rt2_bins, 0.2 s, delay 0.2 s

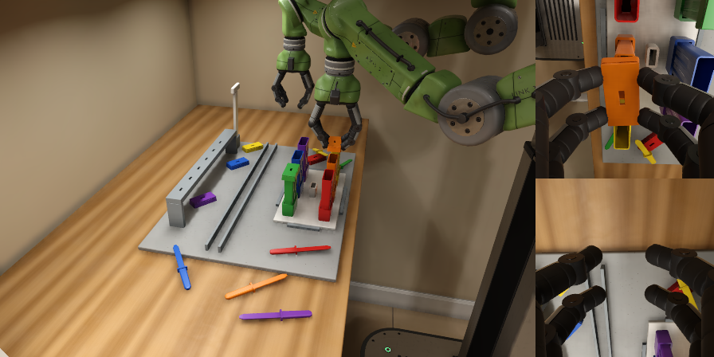R 508 -303 139, 0 0 -100, -100 0 0, 32, tips 18 -24 147, 18 24 146, -18 24 147, -18 -24 147. L 360 -2 164, 0 0 -100, 100 0 0, 22, tips 19 15 146, 18 -23 146, -18 -20 146, -18 18 146. Base. Camera 297 865 549, 21 -85 -49, -97 -24 0

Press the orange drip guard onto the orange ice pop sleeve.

0 128 128 128 128 128 128 189 128 128 128 128 128 128 128 128 128 128 128 128 129 127 116 127 128 122 240 128 128 128 128 128 128 128 128 128 128 128 128 128 128 128
